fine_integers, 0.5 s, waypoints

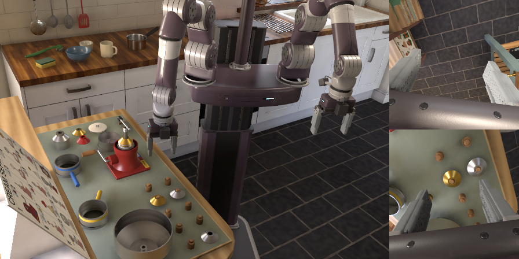R 293 -342 211, -1 -2 -100, -15 99 -2, 72. L 405 197 363, 0 0 -100, 0 100 0, 94. Base. Camera 1415 -415 1012, -84 14 -53, 12 99 6
29263,-34190,21077,2307,-31219,289,7237,40458,19715,36293,1,-31411,-35,9400,0,0,0

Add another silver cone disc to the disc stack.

44096,-23285,12401,1665,-31371,160,7237,40493,19763,36270,2,-31392,-15,9400,12,10,2
